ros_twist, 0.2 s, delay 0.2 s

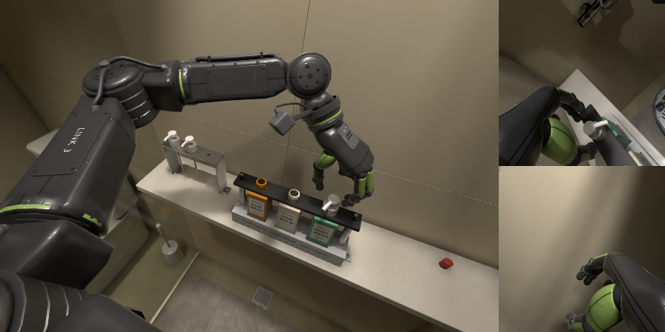R 436 -167 690, 26 5 -96, 95 16 26, 52, tips 15 13 124, 24 81 126, 6 80 125, -10 40 66, -21 39 59. L 419 1 201, 1 0 -100, 21 98 0, 40, tips 15 -19 124, 24 -74 125, 7 -74 126, -10 -40 66, -22 -39 59. Base. Head 25 44. Camera 98 34 536, 66 30 -69, 42 -91 0

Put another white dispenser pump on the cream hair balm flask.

right_twist: {linear: {x: 0.001, y: 0.005, z: 0.000}, angular: {x: 0.00, y: 0.00, z: 0.00}}
right_gripper: {position: 0.052}
right_thumb: {thumb_x: 0.000, thumb_y: 0.000, thumb_z: 0.000}
right_index: {index_x: 0.000, index_y: 0.000, index_z: 0.000}
right_middle: {middle_x: 0.000, middle_y: 0.000, middle_z: 0.000}
right_ring: {ring_x: 0.000, ring_y: 0.000, ring_z: 0.000}
right_little: {little_x: 0.000, little_y: 0.000, little_z: 0.000}
left_twist: {linear: {x: 0.038, y: 0.265, z: 0.011}, angular: {x: 0.00, y: -0.01, z: 0.27}}
left_gripper: {position: 0.043}
left_thumb: {thumb_x: -0.002, thumb_y: 0.007, thumb_z: 0.000}
left_index: {index_x: 0.000, index_y: -0.010, index_z: 0.000}
left_middle: {middle_x: 0.000, middle_y: -0.010, middle_z: 0.000}
left_ring: {ring_x: 0.000, ring_y: 0.000, ring_z: 0.000}
left_little: {little_x: 0.000, little_y: 0.000, little_z: 0.000}
cmd_vel: {linear: {x: 0.000, y: 0.000}, angular: {z: 0.00}}
head: {pan: 0.00, tilt: 0.00}
